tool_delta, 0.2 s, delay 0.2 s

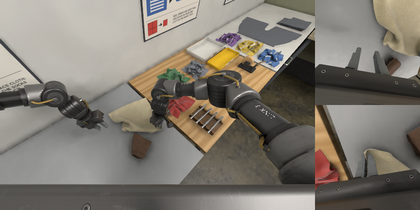R 14 704 360, 0 100 -1, -69 -1 -72, 4. L -294 644 317, 25 97 5, 95 -25 19, 33. Base. Head 0 54. Camera 1559, 0 81 58, 100 0 0

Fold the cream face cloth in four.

R479519500500500494496 L498498499500500499500 B500500471 E500500
